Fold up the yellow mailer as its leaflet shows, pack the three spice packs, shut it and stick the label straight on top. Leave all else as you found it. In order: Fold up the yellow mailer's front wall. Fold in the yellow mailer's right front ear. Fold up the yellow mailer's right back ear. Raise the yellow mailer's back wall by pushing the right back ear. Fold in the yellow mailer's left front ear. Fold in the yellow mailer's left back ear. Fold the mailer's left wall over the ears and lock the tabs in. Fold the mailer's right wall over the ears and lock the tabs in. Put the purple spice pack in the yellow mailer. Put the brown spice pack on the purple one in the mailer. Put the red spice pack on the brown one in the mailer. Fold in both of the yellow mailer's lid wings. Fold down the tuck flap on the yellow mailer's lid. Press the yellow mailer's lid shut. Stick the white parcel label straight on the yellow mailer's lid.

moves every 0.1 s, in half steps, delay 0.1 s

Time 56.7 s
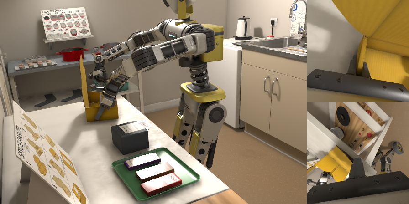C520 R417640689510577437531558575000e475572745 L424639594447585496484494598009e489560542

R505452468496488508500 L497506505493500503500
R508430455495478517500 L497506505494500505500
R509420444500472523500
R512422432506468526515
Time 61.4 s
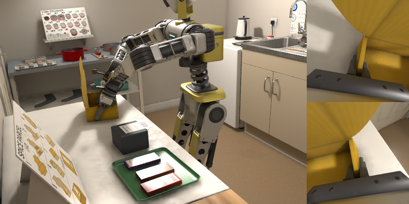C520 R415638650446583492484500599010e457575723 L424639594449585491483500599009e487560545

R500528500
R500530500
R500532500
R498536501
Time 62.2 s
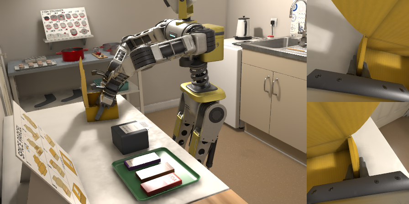C520 R415640650448585491484500599019e457575723 L424639594449585491483500598009e487560545

hold
R497532503502502506500
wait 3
R497510503 L496500498499502506515
R500488503 L499490498
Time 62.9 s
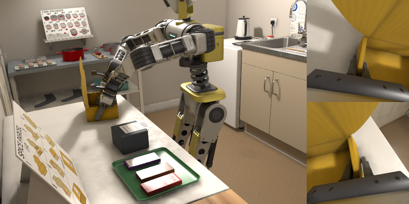C520 R415640650449585491483501599024e457575723 L424639594449585491483500598009e487560545

R505476503 L514464502
R513466503 L537436504498500504500
R522460505 L558414499500492503500
R527456504 L568406486504478502511
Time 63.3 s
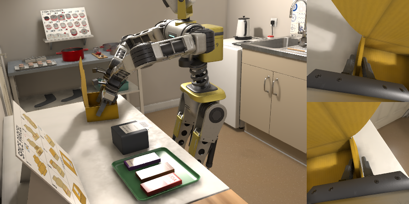C520 R417635650447584492484500599024e458574724 L428632594447584491483500599024e488556542

R529452505 L566426452511450504500
R529452507 L558458420516422507508
R526454513497504497500 L550480403519410508500
R521454516495510494504 L545488400518408506508e540506460
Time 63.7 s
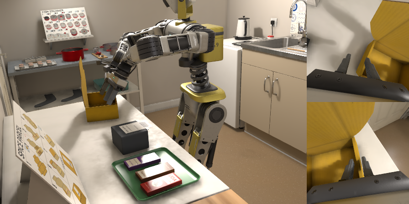C520 R423625651446584492484500599024e458570727 L441616585449583479451492587043e495549533

R512456524493518488500 L544492398518408506500e543502460
R502462532488522482505 L544492398519408508509
R493472536485526481500 L543492401519408508500
R489480537484528480504 L545494402518410506508
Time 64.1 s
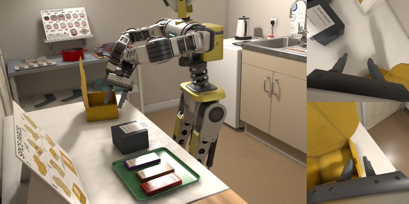C520 R426616656453588492496507600031e461564732 L450614563465586462409478535060e505550524

R485480535485528479500 L543492401516410507500
R483482537485528479503 L543490401518410509508
R483484537485528479500 L542490402519410508500
R483484537485528481503 L543492401519410508508
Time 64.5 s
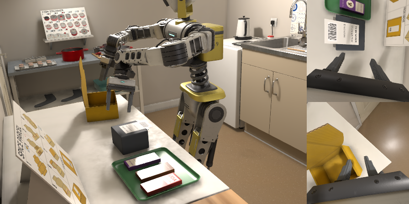C520 R423611664465593490519518597038e465561739 L460612542488590458409473467076e518551516

R483484537485528481500 L543494401518412509500
R483484537485528479504 L543498401518412509503
R483484537485530479500 L543510404520412512500
R483484537485530479503 L543526404521412516500
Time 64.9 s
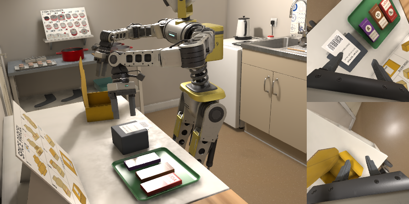C520 R420608672476596485542524588045e469559743 L469610520507595471452477415087e532552510

R485482535485528481500 L547540403521414519500
R485484535485526481500 L546544407522418521500
R487486531486524483500 L538540420518430519500
R489490524492518486500 L529532438513446516500
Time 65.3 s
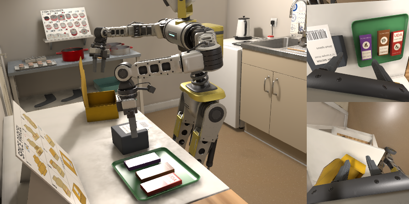C520 R417604680487597478563526573048e472558746 L478618499506600493517492402087e546554508

R493496513497510493500 L515518465506470508500
R498498504499504498503 L506506488501490502500
hold
hold
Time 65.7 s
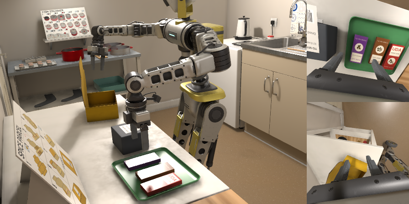C520 R415602684491596474571525566051e473558746 L482622491501600500542500409087e551555508

hold
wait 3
L501498502
hold
hold
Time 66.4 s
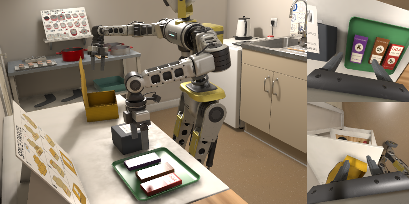C520 R415602684490596475571525566051e473558747 L482622491501600500542499409087e551555508

hold
L503524500500500500495
L506550501
L506566501501500502495
